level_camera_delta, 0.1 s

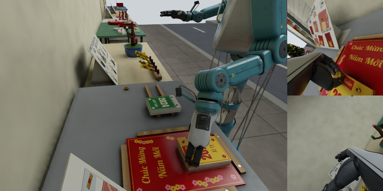R 165 119 1138, -60 -3 -80, -80 -1 60, 96, tips 15 -12 123, 21 106 124, 4 106 125. L 143 403 306, 1 100 0, 30 0 95, 16, tips 15 -31 124, 24 -63 125, 6 -62 124. Base. Camera 459, 0 54 84, 100 0 0

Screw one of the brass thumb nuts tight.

R500500500500500500500 L499499500501550500485t501485495i499508497m500507497
